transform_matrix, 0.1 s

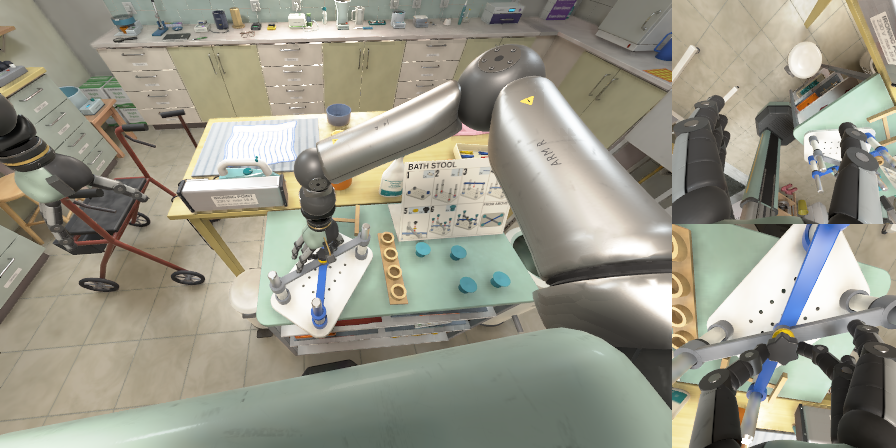R 461 -26 172, 0 0 -100, -23 97 0, 29, tips 0 -25 144, 23 77 145, 0 21 146, -23 77 145. L 517 429 365, -1 0 -100, 65 -76 -1, 126, tips 0 76 145, 23 -74 147, 0 -74 147, -23 -74 147. Base. Camera 129 -10 760, 59 -10 -80, -16 -99 0
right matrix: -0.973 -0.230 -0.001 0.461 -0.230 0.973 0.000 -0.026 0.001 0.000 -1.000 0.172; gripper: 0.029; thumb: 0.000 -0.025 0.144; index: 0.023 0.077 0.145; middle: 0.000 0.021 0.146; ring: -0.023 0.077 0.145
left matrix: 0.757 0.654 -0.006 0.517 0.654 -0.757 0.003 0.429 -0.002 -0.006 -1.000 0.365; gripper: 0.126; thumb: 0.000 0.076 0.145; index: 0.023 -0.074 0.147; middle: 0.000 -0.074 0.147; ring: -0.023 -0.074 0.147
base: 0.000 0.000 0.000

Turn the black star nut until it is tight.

right matrix: -0.868 -0.497 -0.002 0.459 -0.497 0.868 -0.002 -0.026 0.003 0.000 -1.000 0.172; gripper: 0.014; thumb: 0.000 0.004 0.131; index: 0.023 0.078 0.145; middle: 0.000 -0.022 0.121; ring: -0.023 0.078 0.145
left matrix: 0.757 0.654 -0.005 0.517 0.654 -0.757 0.003 0.429 -0.002 -0.005 -1.000 0.365
